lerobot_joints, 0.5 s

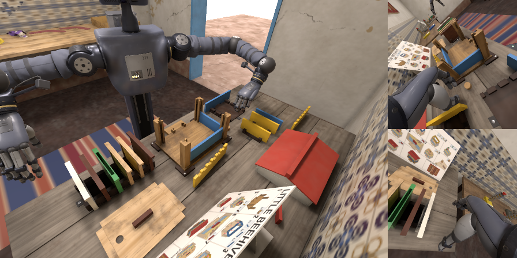R joints 1 87 18 120 79 -76 30, 456 -406 223, 0 0 -100, 100 0 0, 96, tips 15 -12 123, 21 106 124, 4 106 125, -13 107 122, -28 104 102. L joints 57 85 -56 101 123 -74 -65, 428 377 134, 0 -4 -100, -24 97 -3, 21, tips 15 -29 124, 23 -65 125, 7 -65 125, -10 -40 66, -22 -39 60. Torso joints 631. Base. Camera 932 -188 635, -63 38 -67, 49 87 4
{"right_j1.pos": 0.8, "right_j2.pos": 86.7, "right_j3.pos": 18.4, "right_j4.pos": 120.2, "right_j5.pos": 78.5, "right_j6.pos": -76.0, "right_j7.pos": 30.1, "right_grip.pos": 100, "right_thumb_x.pos": 14.9, "right_thumb_y.pos": -12.1, "right_thumb_z.pos": 123.1, "right_index_x.pos": 21.1, "right_index_y.pos": 105.7, "right_index_z.pos": 124.2, "right_middle_x.pos": 4.0, "right_middle_y.pos": 106.3, "right_middle_z.pos": 125.3, "right_ring_x.pos": -12.5, "right_ring_y.pos": 106.7, "right_ring_z.pos": 121.6, "right_little_x.pos": -28.1, "right_little_y.pos": 104.4, "right_little_z.pos": 102.2, "left_j1.pos": 57.1, "left_j2.pos": 85.0, "left_j3.pos": -56.1, "left_j4.pos": 101.3, "left_j5.pos": 122.7, "left_j6.pos": -74.0, "left_j7.pos": -65.1, "left_grip.pos": 22, "left_thumb_x.pos": 15.2, "left_thumb_y.pos": -28.8, "left_thumb_z.pos": 124.0, "left_index_x.pos": 23.2, "left_index_y.pos": -64.6, "left_index_z.pos": 125.4, "left_middle_x.pos": 6.6, "left_middle_y.pos": -65.4, "left_middle_z.pos": 125.3, "left_ring_x.pos": -9.9, "left_ring_y.pos": -40.4, "left_ring_z.pos": 65.7, "left_little_x.pos": -21.7, "left_little_y.pos": -39.2, "left_little_z.pos": 59.6, "t1.pos": 631.3, "forward.pos": 0.0, "left.pos": 0.0, "turn_left.pos": 0.0}

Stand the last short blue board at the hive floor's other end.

{"right_j1.pos": 0.8, "right_j2.pos": 86.7, "right_j3.pos": 18.3, "right_j4.pos": 120.3, "right_j5.pos": 78.5, "right_j6.pos": -75.9, "right_j7.pos": 30.1, "right_grip.pos": 100, "right_thumb_x.pos": 14.9, "right_thumb_y.pos": -12.0, "right_thumb_z.pos": 123.1, "right_index_x.pos": 21.1, "right_index_y.pos": 105.6, "right_index_z.pos": 124.2, "right_middle_x.pos": 3.9, "right_middle_y.pos": 106.3, "right_middle_z.pos": 125.3, "right_ring_x.pos": -12.6, "right_ring_y.pos": 106.7, "right_ring_z.pos": 121.6, "right_little_x.pos": -28.2, "right_little_y.pos": 104.3, "right_little_z.pos": 102.2, "left_j1.pos": 65.7, "left_j2.pos": 78.1, "left_j3.pos": -60.3, "left_j4.pos": 72.8, "left_j5.pos": 120.9, "left_j6.pos": -89.0, "left_j7.pos": -81.1, "left_grip.pos": 22, "left_thumb_x.pos": 15.3, "left_thumb_y.pos": -28.6, "left_thumb_z.pos": 124.0, "left_index_x.pos": 23.1, "left_index_y.pos": -64.2, "left_index_z.pos": 125.2, "left_middle_x.pos": 6.5, "left_middle_y.pos": -65.5, "left_middle_z.pos": 125.2, "left_ring_x.pos": -9.9, "left_ring_y.pos": -40.4, "left_ring_z.pos": 65.9, "left_little_x.pos": -21.5, "left_little_y.pos": -39.2, "left_little_z.pos": 59.7, "t1.pos": 631.7, "forward.pos": 0.1, "left.pos": 0.0, "turn_left.pos": 0.0}
